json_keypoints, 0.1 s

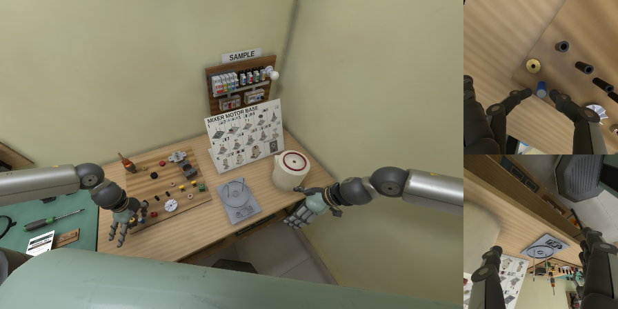R 399 -206 947, 12 45 -88, -97 26 0, 126, tips 0 -75 145, 23 74 147, 0 74 147, -23 74 146. L 299 420 870, -2 2 -100, 91 -41 -2, 28, tips 0 23 145, 23 -103 129, 0 -22 146, -23 -101 131. Base. Head 7 51. Camera 129 9 1568, 62 7 -78, 11 -99 0
{"right": {"points": [385.4, -260.4, 1053.0, 470.1, -224.6, 946.8, 328.9, -187.1, 947.3], "thumb": [0.0, -75.5, 144.7], "index": [23.0, 73.9, 146.6], "middle": [0.0, 73.7, 146.6], "ring": [-23.0, 74.1, 146.3]}, "left": {"points": [301.4, 418.3, 989.6, 320.8, 410.5, 869.0, 277.3, 430.2, 870.2], "thumb": [0.0, 23.4, 144.5], "index": [23.0, -102.5, 129.0], "middle": [0.0, -22.0, 146.2], "ring": [-23.0, -101.1, 130.6]}, "base": [0.0, 0.0, 0.000], "head": [0.115, 0.890]}

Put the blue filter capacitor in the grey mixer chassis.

{"right": {"points": [385.5, -260.4, 1053.2, 470.2, -224.5, 947.0, 329.0, -187.1, 947.5], "thumb": [0.0, -75.9, 144.5], "index": [23.0, 74.4, 146.7], "middle": [0.0, 74.5, 146.3], "ring": [-23.0, 73.6, 146.2]}, "left": {"points": [301.3, 418.5, 981.8, 320.8, 410.7, 861.3, 277.4, 430.3, 862.4], "thumb": [0.0, 24.0, 144.3], "index": [23.0, -102.8, 128.6], "middle": [0.0, -22.2, 146.2], "ring": [-23.0, -102.8, 128.7]}}
